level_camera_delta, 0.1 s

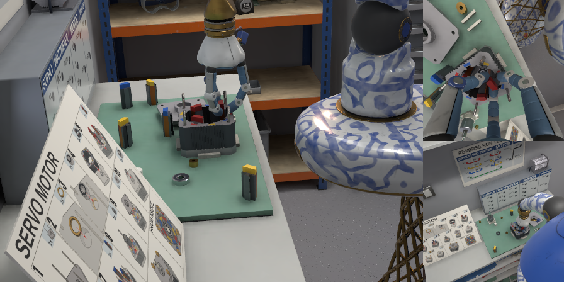R -2 488 1181, -1 100 1, 51 1 -86, 17, tips 0 -17 146, 13 8 146, -15 9 146. Base. Camera 583, -2 43 90, 100 5 0

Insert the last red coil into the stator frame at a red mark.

R500501500500500500499t500499500i501500500m499501500
